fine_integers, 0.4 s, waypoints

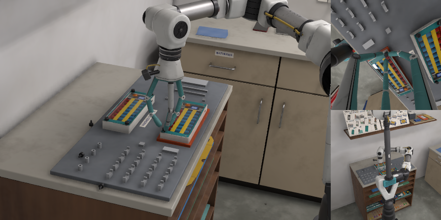R 513 -126 64, 0 0 -100, 50 -87 0, 19, tips 0 -16 200, 14 8 200, -13 7 199. Base. Camera 109 1169 757, 27 -86 -43, -94 -33 7
51255,-12645,6351,-30320,-8101,50,1863,0,-1617,19989,1379,761,19957,-1332,737,19934,0,0,0

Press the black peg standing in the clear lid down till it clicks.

51282,-12689,6644,-30360,-8108,-46,1131,0,-1016,19989,879,561,19957,-932,537,19934,-5,-15,0
